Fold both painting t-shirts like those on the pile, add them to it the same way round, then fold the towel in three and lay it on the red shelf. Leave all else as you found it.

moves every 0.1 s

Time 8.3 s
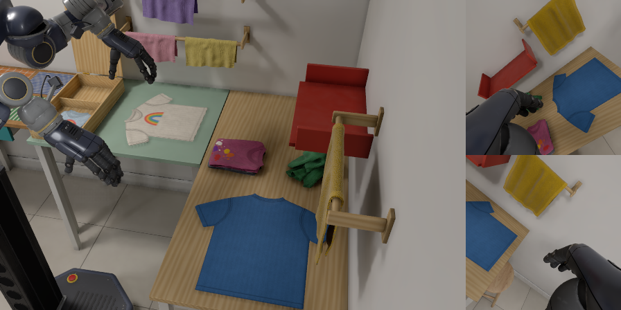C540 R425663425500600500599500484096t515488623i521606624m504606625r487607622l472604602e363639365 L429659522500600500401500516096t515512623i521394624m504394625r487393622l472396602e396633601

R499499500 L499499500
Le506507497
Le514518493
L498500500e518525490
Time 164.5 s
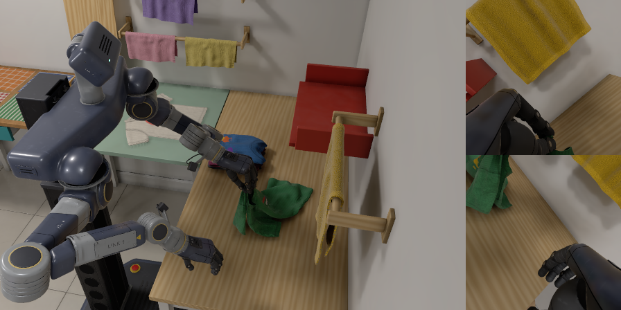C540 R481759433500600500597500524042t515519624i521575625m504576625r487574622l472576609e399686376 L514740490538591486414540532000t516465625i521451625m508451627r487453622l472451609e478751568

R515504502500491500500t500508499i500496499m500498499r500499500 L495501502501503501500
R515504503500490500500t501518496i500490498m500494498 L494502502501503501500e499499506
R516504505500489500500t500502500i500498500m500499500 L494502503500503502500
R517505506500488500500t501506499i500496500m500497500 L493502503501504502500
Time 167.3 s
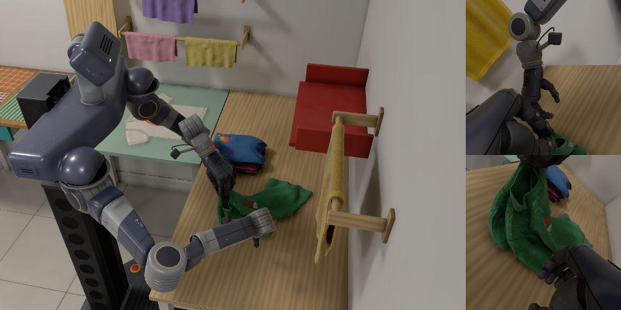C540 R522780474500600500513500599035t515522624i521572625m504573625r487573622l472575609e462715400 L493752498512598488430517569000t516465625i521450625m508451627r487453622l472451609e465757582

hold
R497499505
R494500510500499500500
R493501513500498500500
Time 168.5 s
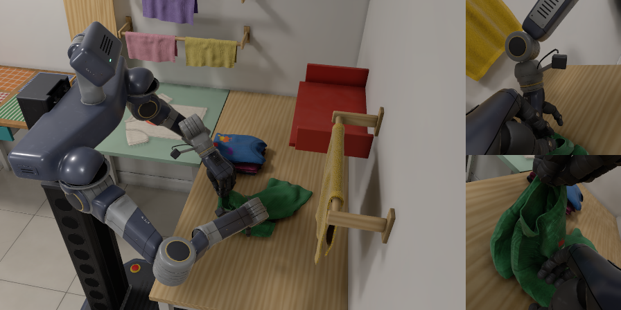C540 R515785490500600502505498600035t515522624i521572625m504573625r487573622l472575609e467719406 L493752498512598488430517569000t516465625i521450625m508451627r487453622l472451609e465757582

R494512508
R495511507500499500500
R496510505
R498506503
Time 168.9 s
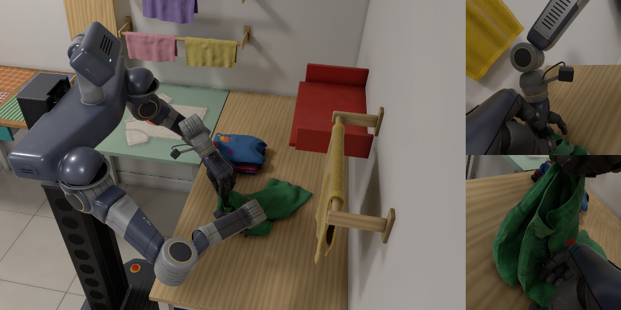C540 R513790493499600502504498600035t515522624i521572625m504573625r487573622l472575609e467722408 L493752498512598488430517569000t516465625i521450625m508451627r487453622l472451609e465757582

hold
hold
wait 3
R499499499
hold
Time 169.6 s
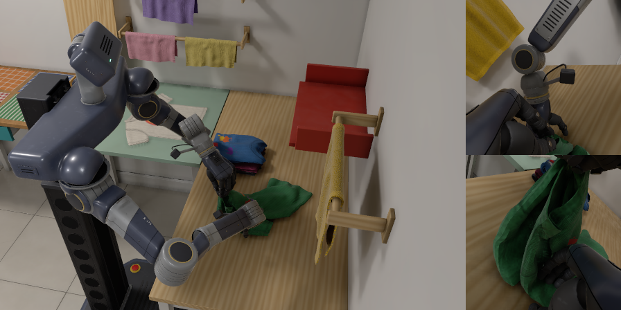C540 R513791493499600502504498600035t515522624i521572625m504573625r487573622l472575609e467722409 L493752498512598488430517569000t516465625i521450625m508451627r487453622l472451609e465757582

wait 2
R499500500
R499501500
R499502500
R499502500
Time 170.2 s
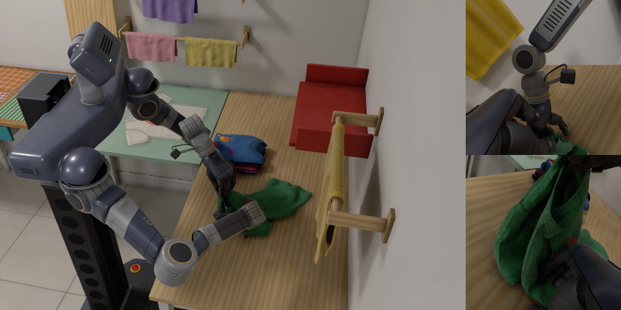C540 R513791493499600502504498600035t515522624i521572625m504573625r487573622l472575609e467723409 L493752498512598488430517569000t516465625i521450625m508451627r487453622l472451609e465757582

hold
hold
R499500500
R499501500
hold
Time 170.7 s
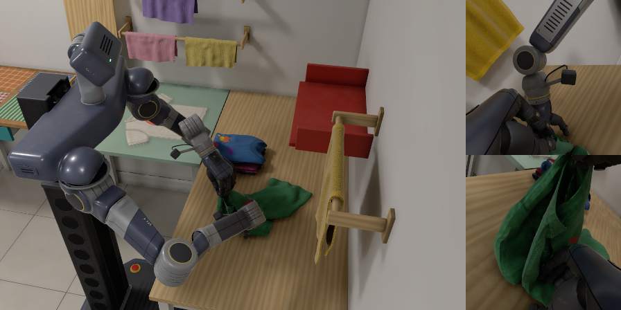C540 R513792493499600502504498600035t515522624i521572625m504573625r487573622l472575609e467723409 L493752498512598488430517569000t516465625i521450625m508451627r487453622l472451609e465757582

R499501500
hold
Rm500500501
Ri500500501
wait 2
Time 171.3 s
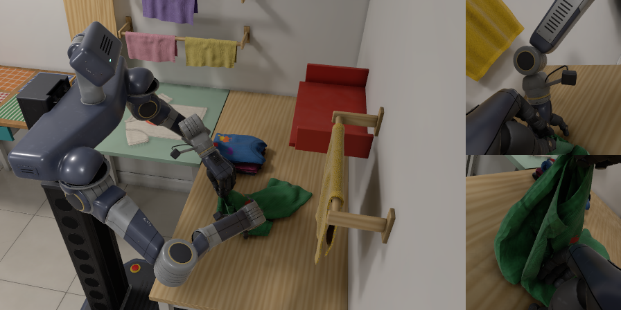C540 R513792493500600502504498600035t514522624i521572626m504572626r487573622l472575609e467723409 L493752498512598488430517569000t516465625i521450625m508451627r487453622l472451609e465757582

hold
hold
hold
Ri500501499
hold
hold
Rm500501500
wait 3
R499500500501500500500t501504500i500497500m500495500r500494500l500494500
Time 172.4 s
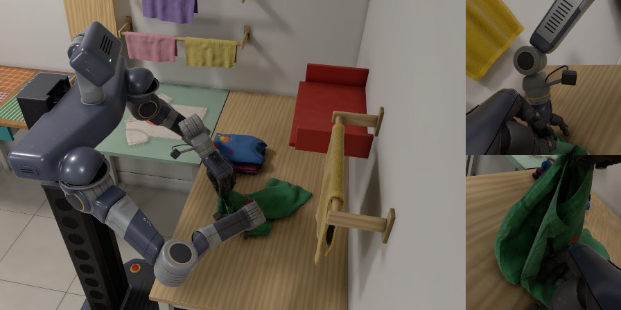C540 R513792493500600502504498600036t515522624i521573625m504572625r487573622l472575609e467723409 L493752498512598488430517569000t516465625i521450625m508451627r487453622l472451609e465757582

R499500501502500500500
R499500502t500504500i500497500m500495500r500494500l501494500
R499500502t500503500i500497500m500495500r500494500l501495500
R499500502t500503500i500497500m500495500r500494500l500495500
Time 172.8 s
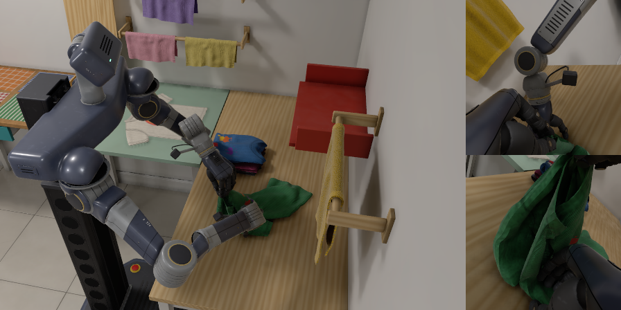C540 R513792494499600504504496600026t515527624i521568625m504566625r487564622l473567609e466724409 L493752498512598488430517569000t516465625i521450625m508451627r487453622l472451609e465757582

R499500503t500503500i500497500m500495500r500494500l500495500
R499500503t500503500i500497500m500495500r500494500l500495500
R499501502t500503500i500497500m500495500r500494500l500495500
R499501502t500504500i500497500m500495500r500494500l500495500
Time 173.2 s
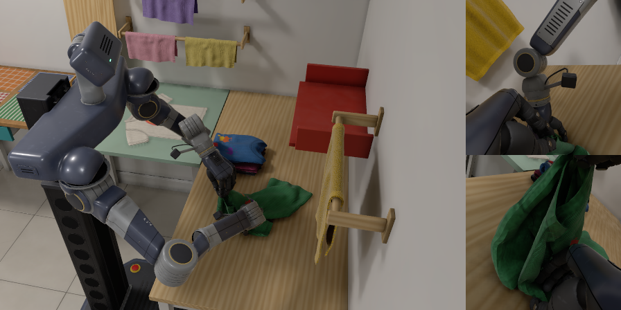C540 R513792495499600504504496600017t515530624i521564625m504560625r487557622l472561609e467724409 L493752498512598488430517569000t516465625i521450625m508451627r487453622l472451609e465757582

R499501502t500504500i500497500m500495500r500494499l500495500
R499502502t500504500i500497500m500495500r500494499l500495500
R499502502t500504500m500495500r500494500l500495500
R499502501500500500500t500504500i500498500m500496500r500495500l500495500
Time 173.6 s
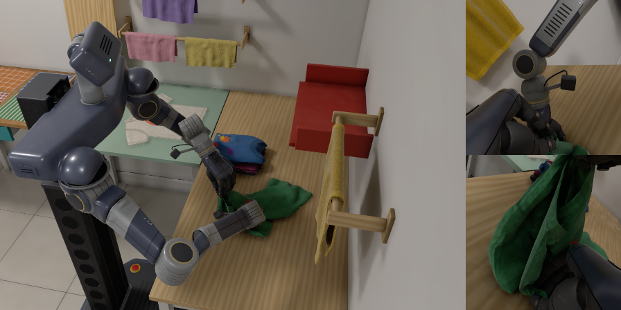C540 R513792496500600504504496600007t515534624i521560625m504554625r487550622l472554609e467725410 L493752498512598488430517569000t516465625i521450625m508451627r487453622l472451609e465757582

Rt500504500i500498501m500496500l500495500
Rt499505500i500498501m500496501l500495500
Rt499505500i500497501m500496501
Rt499506500i500495500m500501500
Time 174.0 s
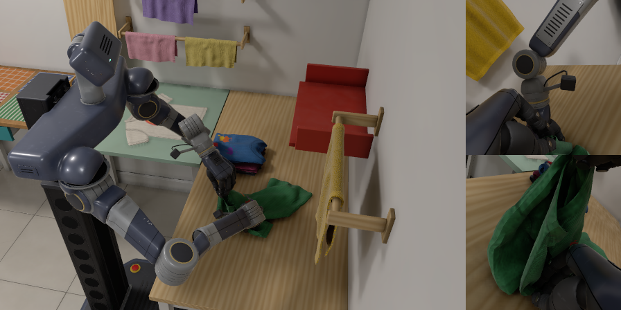C540 R513792496500600505504495600001t515537625i521557626m504550626r487547621l472549609e467725410 L493752498512598488430517569000t516465625i521450625m508451627r487453622l472451609e465757582

Rt500507500i500494500
Rt500508499i500494500
Rt500503499i500492499
R499503499t501515495i499491497m500496499
